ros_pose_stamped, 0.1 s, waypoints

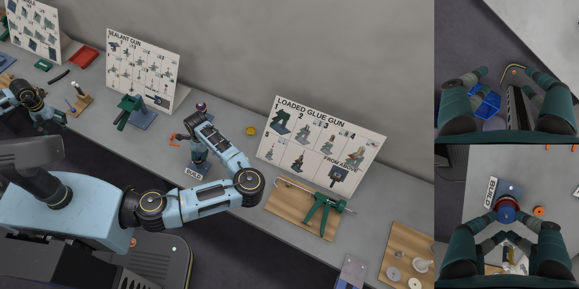R 410 -285 115, 0 0 -100, 100 0 0, 24, tips 19 -21 130, 19 20 131, -19 6 126, -19 -7 127. L 421 328 191, 0 0 -100, 34 -94 0, 59, tips 19 37 131, 19 -38 131, -19 -37 131, -19 37 131. Base. Camera -160 -485 1180, 50 12 -86, 15 -99 -5
right_pose: {position: {x: 0.4096, y: -0.2845, z: 0.1154}, orientation: {x: -0.706, y: -0.708, z: 0.000, w: 0.003}}
right_gripper: {position: 0.0241}
right_thumb: {thumb_x: 0.0187, thumb_y: -0.0205, thumb_z: 0.1304}
right_index: {index_x: 0.0186, index_y: 0.0198, index_z: 0.1306}
right_middle: {middle_x: -0.0186, middle_y: 0.0063, middle_z: 0.1264}
right_ring: {ring_x: -0.0186, ring_y: -0.0073, ring_z: 0.1265}
left_pose: {position: {x: 0.4213, y: 0.3276, z: 0.1913}, orientation: {x: 0.985, y: 0.173, z: -0.002, w: 0.002}}
left_gripper: {position: 0.0586}
left_thumb: {thumb_x: 0.0185, thumb_y: 0.0372, thumb_z: 0.1308}
left_index: {index_x: 0.0186, index_y: -0.0376, index_z: 0.1309}
left_middle: {middle_x: -0.0186, middle_y: -0.0369, middle_z: 0.1308}
left_ring: {ring_x: -0.0186, ring_y: 0.0370, ring_z: 0.1308}
base: {forward: 0.0000, left: 0.0000, turn_left: 0.000}

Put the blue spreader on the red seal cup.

right_pose: {position: {x: 0.4096, y: -0.2847, z: 0.1151}, orientation: {x: -0.706, y: -0.708, z: 0.000, w: 0.002}}
right_gripper: {position: 0.0100}
right_thumb: {thumb_x: 0.0187, thumb_y: -0.0125, thumb_z: 0.1285}
right_index: {index_x: 0.0176, index_y: 0.0068, index_z: 0.1266}
right_middle: {middle_x: -0.0186, middle_y: 0.0037, middle_z: 0.1249}
right_ring: {ring_x: -0.0186, ring_y: -0.0049, ring_z: 0.1254}
left_pose: {position: {x: 0.4213, y: 0.3283, z: 0.1911}, orientation: {x: 0.985, y: 0.173, z: -0.001, w: -0.001}}
left_gripper: {position: 0.0584}
left_thumb: {thumb_x: 0.0185, thumb_y: 0.0370, thumb_z: 0.1308}
left_index: {index_x: 0.0186, index_y: -0.0375, index_z: 0.1309}
left_middle: {middle_x: -0.0186, middle_y: -0.0371, middle_z: 0.1308}
left_ring: {ring_x: -0.0186, ring_y: 0.0372, ring_z: 0.1308}
base: {forward: -0.0001, left: 0.0005, turn_left: 0.000}
